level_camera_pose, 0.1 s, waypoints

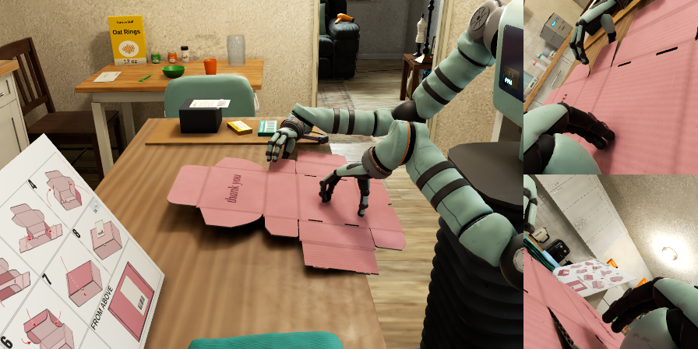R 26 471 1071, -33 68 -65, -31 -73 -61, 44, tips 13 11 104, 18 67 105, 4 68 105. L 162 487 885, -15 99 0, 78 12 -62, 68, tips 12 1 104, 17 -79 106, 3 -80 105. Base. Camera 1363, -1 42 91, 100 2 0
R507618518467568435469427439044t500500500i500500500m500500500 L540622471485599500578512438068t500500500i500500500m500500500 B500500500

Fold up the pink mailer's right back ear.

R506618517467568435469427439044m500499500 L540622471484599500578513439068t502499500
